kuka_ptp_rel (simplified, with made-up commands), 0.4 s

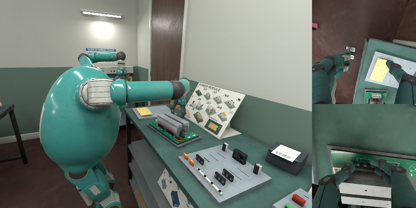R joints 99 28 -75 61 -83 94 -57, 531 -37 73, -17 -2 -98, 33 -94 -4, 36, tips 0 -28 146, 12 21 145, -12 30 147. L joints 109 123 -81 132 -66 94 42, 267 403 220, -1 0 -100, 99 15 -1, 105, tips 0 62 145, 12 -61 147, -12 -61 147. Torso joints 465. Base. Camera -19 -864 482, 41 86 -31, 91 -42 2

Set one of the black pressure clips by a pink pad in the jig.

R: PTP_REL {A1 -0.20, A2 -0.61, A3 -0.35, A4 -0.48, A5 -0.09, A6 0.34, A7 -1.10}
R: GRIP(20.5)
R: SET_middle({middle_x 0.0, middle_y -1.0, middle_z 0.0})
L: GRIP(105.8)
